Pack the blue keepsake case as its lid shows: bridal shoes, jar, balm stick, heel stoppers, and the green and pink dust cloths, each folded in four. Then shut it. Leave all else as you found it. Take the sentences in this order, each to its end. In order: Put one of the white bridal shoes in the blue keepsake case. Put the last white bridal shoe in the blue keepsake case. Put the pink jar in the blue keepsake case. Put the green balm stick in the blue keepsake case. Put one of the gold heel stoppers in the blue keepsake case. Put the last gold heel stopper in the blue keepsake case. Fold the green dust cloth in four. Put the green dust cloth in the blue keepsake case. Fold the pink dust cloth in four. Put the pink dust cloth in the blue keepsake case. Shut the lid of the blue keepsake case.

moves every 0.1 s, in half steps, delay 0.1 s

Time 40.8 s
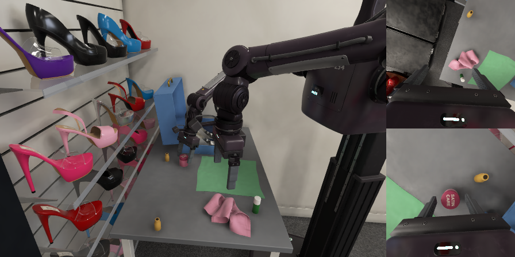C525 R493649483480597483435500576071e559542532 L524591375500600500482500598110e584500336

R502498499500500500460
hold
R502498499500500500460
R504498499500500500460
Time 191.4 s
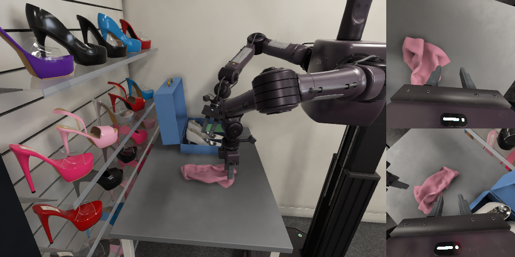C525 R519616487467588467429500570036e586517560 L540638440503600504505504400046e550532373

L499506515499514504500
hold
hold
hold
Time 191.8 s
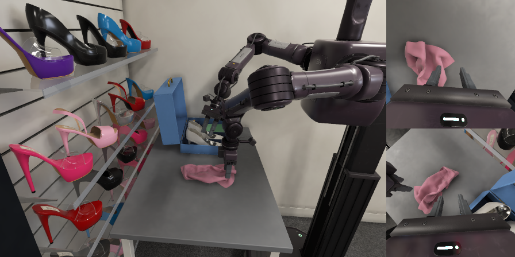C525 R519616487467588467429500570036e586517560 L540640442500600503496503400046e548531377

L502498499
hold
L501498497
R501498497
hold
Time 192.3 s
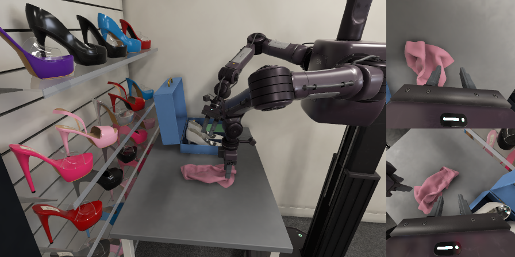C525 R519616487467588467429500570036e586517560 L540640442500600503496503400046e548531377

hold
hold
L502510499500502500500
L501526497
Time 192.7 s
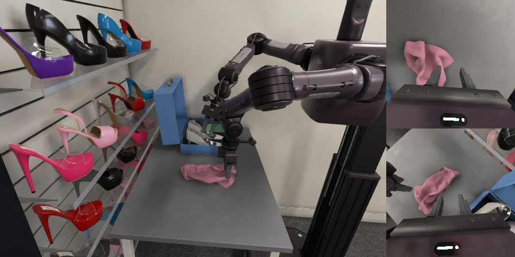C525 R519616487467588467429500570036e586517560 L540640442500600503496504400046e548531377

L502546495501504502500
L502560493501504502500
L502558493500504500500
L501546496
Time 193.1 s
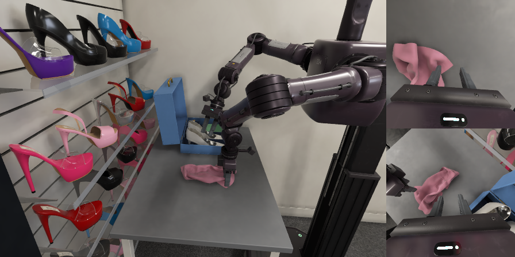C525 R519616487467588467429500570036e586517560 L540651441500600503493503400046e548536378

L502530499
L502518499
L502508499
hold
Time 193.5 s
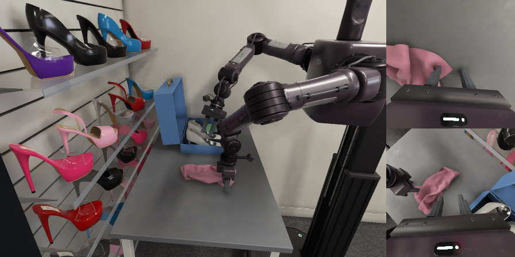C525 R519616487467588467429500570036e586517560 L539657441500600503493503400046e548541380

R502500499 L502502499500500500460
L502502499500500500460
L502500499500500500460
hold
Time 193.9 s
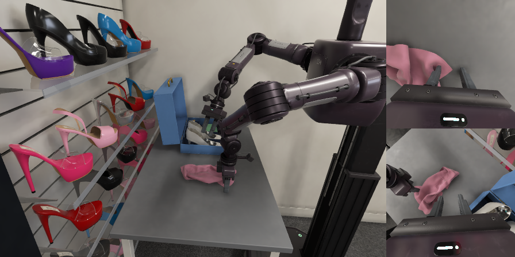C525 R519616487467588467429500570036e586517560 L539657441500600503493503400040e548541381

L502500499500500500468
hold
L503502497
hold
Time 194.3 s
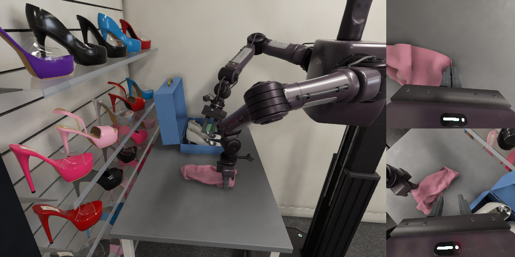C525 R519616487467588467429500570036e586517560 L539657441500600503493503400003e548541381

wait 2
L503482497
L503460497500500500500
L499432498500498500500e499458485
L498410494500494500500e501448480
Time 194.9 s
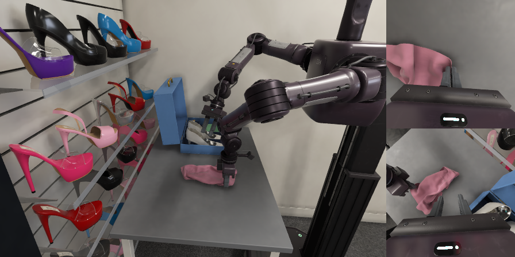C525 R519616487467588467429500570036e586517560 L539653441500600503492503400002e548539379

L495398491498488501500e504444475
L491396486497484499500e508444476
L488392485497482499500
L490394484497482499500
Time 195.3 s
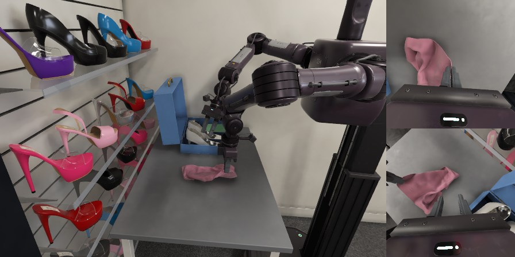C525 R519615487467588467429500570036e586517560 L538632439500600503501503400002e550526373

L491396486497484499500
L491396486497484499500e517432494
L491398486497484499500e521418499
L491400486497482499500e527420497
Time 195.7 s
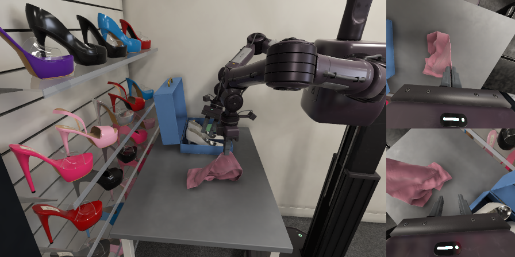C525 R519616487467588467429500570036e586517560 L535609436500600501513501401002e553514368

L491404486498482501500e530426500
L488406485498484501500e533428503
R499498496497498503500 L488408485499484498500e536432504
R495500491495494504500 L488410485499484498500e538436506
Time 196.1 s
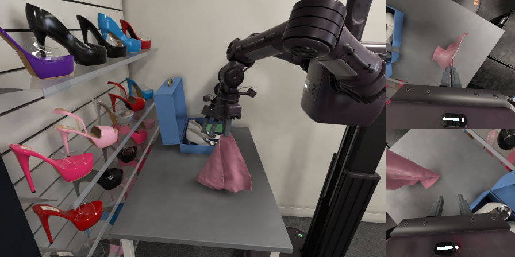C525 R519616487467588467429500570036e586517560 L532587433499600500526500403002e561497367

R491502486492490507500 L488412485498484501500e536444506
R487504481488488508500 L488416485498484501500e536448513
R487506481486486509500 L487434494500486500500e525460517
R485504482487486511500 L482456502500490500500e507478521
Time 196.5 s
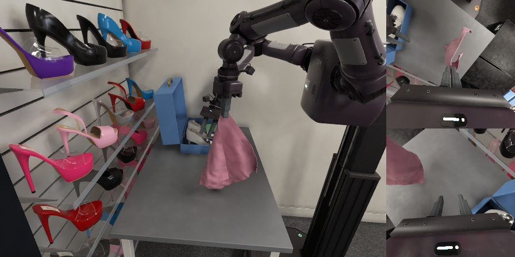C525 R517616484466585459424501565036e586520561 L529568429500600500538500407002e570484367

R485502482487486511500 L478488514500494500500e487494530
R484502480488486508500 L473516525500496500500
R484504480488486508500 L471534532
R487502481486488509500 L470540536
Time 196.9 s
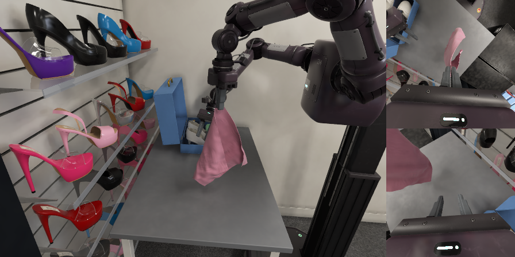C525 R513617480465578448417501556036e585524561 L524564432500600500543500410002e569481372

R492502484490490508500 L470542536
R494500489494492506500 L471540538
L471536538
L469532537
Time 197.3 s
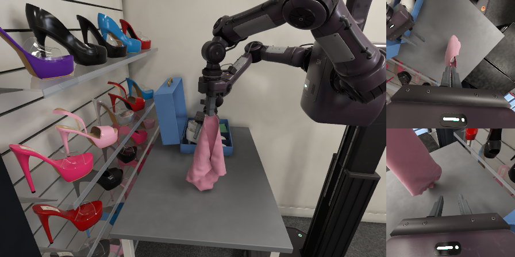C525 R510618477465571439413500549036e585528560 L517574440500600500543500410002e562486381

L469528537
L472524535
L477520530
L484514521
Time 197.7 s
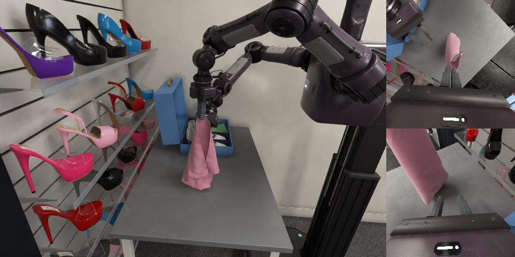C525 R510618477465571439413500549036e585528560 L510580449500600500543500410002e557490392

L494506508
hold
L503498497
hold
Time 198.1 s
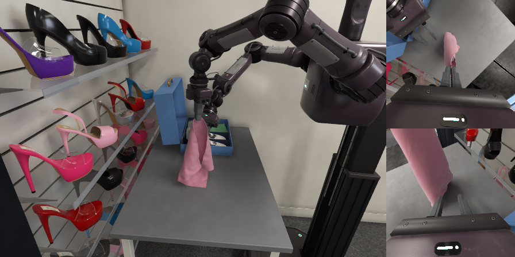C525 R510618477465571439413500549036e585528560 L507582452500600500543500410002e555492395

hold
hold
hold
hold
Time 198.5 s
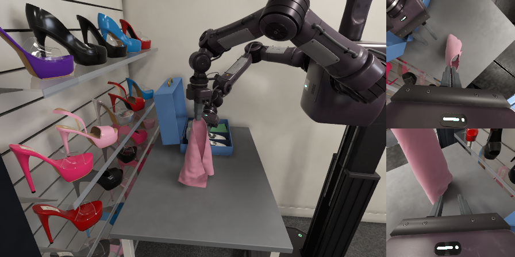C525 R510618477465571439413500549036e585528560 L507582452500600500543500410002e555492395

hold
hold
hold
hold
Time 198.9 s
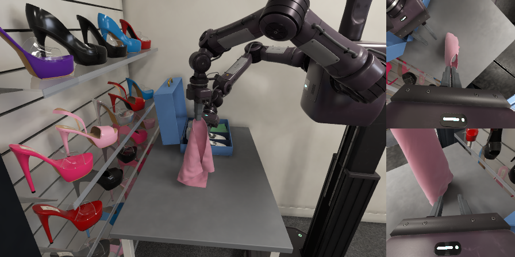C525 R510618477465571439413500549036e585528560 L507582452500600500543500410002e555492395

hold
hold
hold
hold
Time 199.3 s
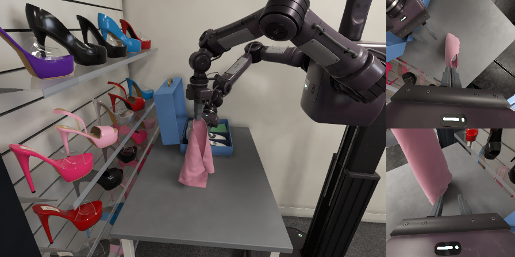C525 R510618477465571439413500549036e585528560 L507582452500600500543500410002e555492395

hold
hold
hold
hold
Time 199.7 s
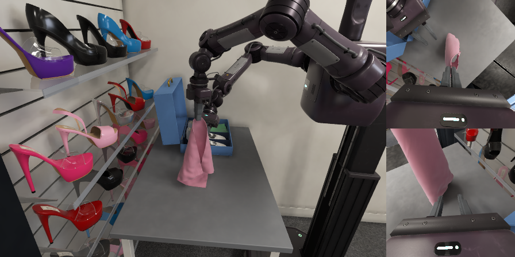C525 R510618477465571439413500549036e585528560 L507582452500600500543500410002e555492395

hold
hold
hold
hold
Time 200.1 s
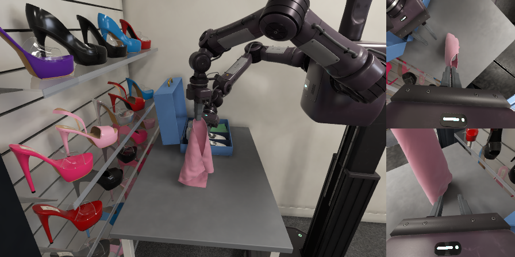C525 R510618477465571439413500549036e585528560 L507582452500600500543500410002e555492395

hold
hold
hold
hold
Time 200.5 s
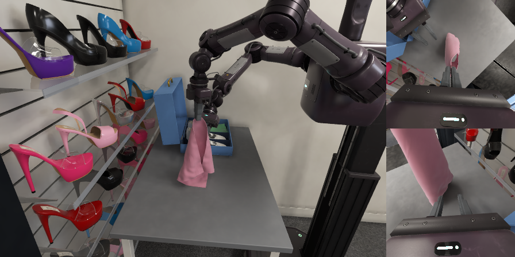C525 R510618477465571439413500549036e585528560 L507582452500600500543500410002e555492395

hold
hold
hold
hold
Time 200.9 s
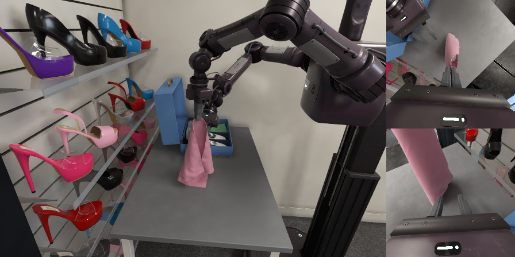C525 R510618477465571439413500549036e585528560 L507582452500600500543500410002e555492395

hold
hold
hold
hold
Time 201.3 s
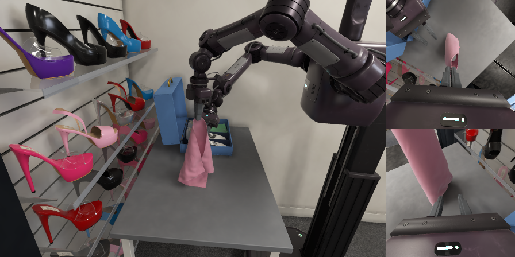C525 R510618477465571439413500549036e585528560 L507582452500600500543500410002e555492395

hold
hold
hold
L500488500500492500500
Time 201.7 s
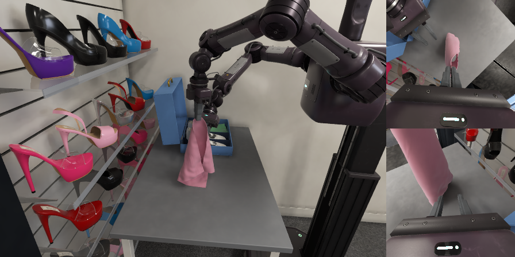C525 R510618477465571439413500549036e585528560 L507582452500600500543500410002e555492395

L497474499500482500500
L496460499500474500500
L494450502500468500500
L492446503500464500500
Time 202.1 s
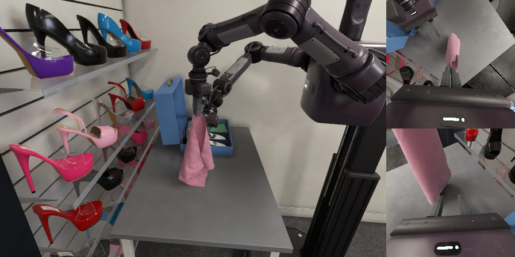C525 R510618477465571439413500549036e585528560 L506576452500600500556500417002e556491396

L492448503500462500500e513482529
L491454503500462500500e514482533
L488458502500464500500e510486535
L484466504500464500500e507490538
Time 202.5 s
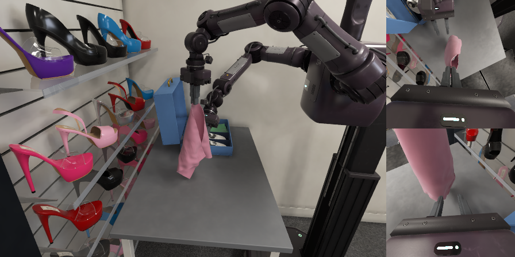C525 R510618477465571439413500549036e585528560 L503566453500600500577500436002e559487400

R503498497 L480474505500464500500e504500541
R519498493500504500500 L479482506500464500500e503506544
R538498488498508501500 L477490506500462500500e501510544
R560496483498512501500 L475492507501462502500
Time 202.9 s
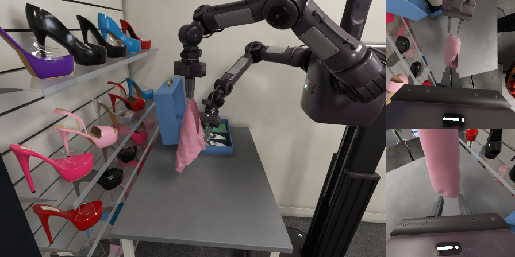C525 R512618476464571439414500551036e585528561 L498561454500600500592500460002e560485407

R576496475500514500500e519498517 L477496508501464502500
R579496465502512499500e510498509 L484502504500468500500e495520540
R576496458500508500500e503504503 L493510498500474500500
R574498450500504500500e494508496 L510520492500482500500
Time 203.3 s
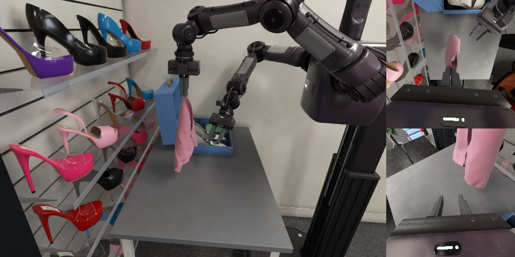C525 R528617470459571443419500559036e589528565 L493560456500600500599500485002e560487414

R568496446e485508488 L527530486500488500500
R555496451 L539540480
R540498464 L546544479
R521498482 L549542483
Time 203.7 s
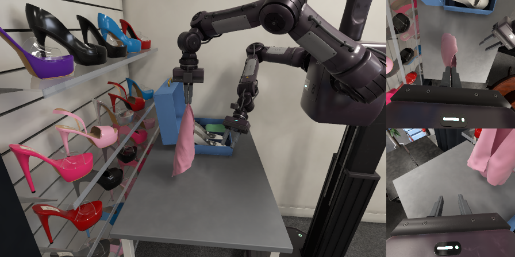C525 R541617460458571443420500560036e588529564 L499568453500600500600500492002e558488406

R507500495 L551540482
L551536482
L551532482
R502498499 L550528480
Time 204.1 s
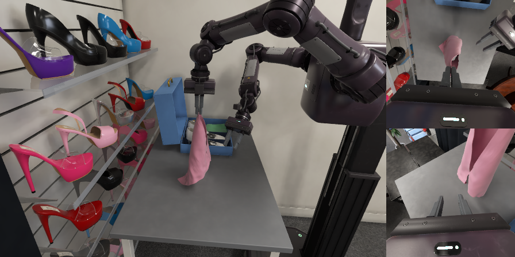C525 R542617459458571443420500559036e587530563 L509577450500600500600500492002e557490394

L548526481e503504467
L541520483
L528512490
L515506495
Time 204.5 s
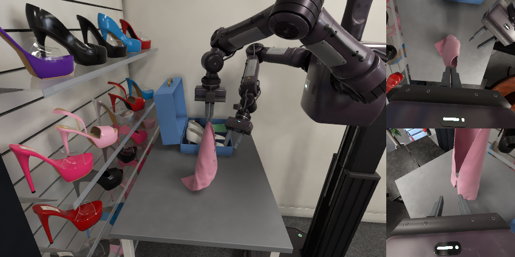C525 R543617458458571443420500559036e587530563 L518582446500600500600500492002e557491385

hold
hold
hold
hold
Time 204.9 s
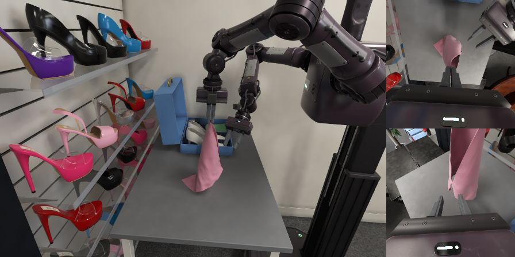C525 R542617459458571443420500559036e587530563 L519583446500600500600500492002e557491384

hold
hold
hold
hold
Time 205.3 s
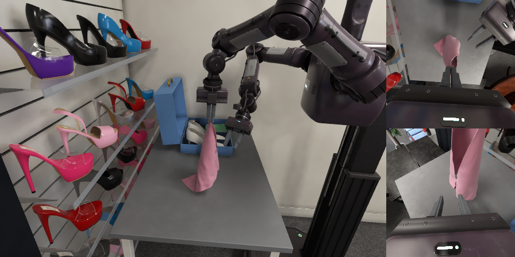C525 R543617459458571443420500559036e587530563 L519582446500600500600500492002e557491384

hold
hold
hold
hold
